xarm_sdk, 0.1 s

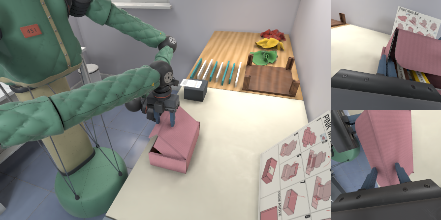R 713 77 161, 2 1 -100, 96 27 2, 50. L 678 196 93, 94 28 -18, 29 -96 2, 2. Base. Camera 1113 -410 699, -50 62 -61, 80 59 -6
right.set_servo_cartesian([712.6, 76.9, 161.0, 178.6, -0.1, 105.6])
right.set_gripper_position(388)
left.set_servo_cartesian([678.3, 196.0, 92.5, 175.2, -79.6, 21.5])
left.set_gripper_position(18)
base.move(0.0, 0.0, 0.0)

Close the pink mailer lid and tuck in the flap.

right.set_servo_cartesian([720.0, 77.7, 150.8, 163.2, 0.1, 105.3])
right.set_gripper_position(200)
left.set_servo_cartesian([677.7, 195.3, 93.2, 173.1, -79.3, 23.3])
left.set_gripper_position(0)
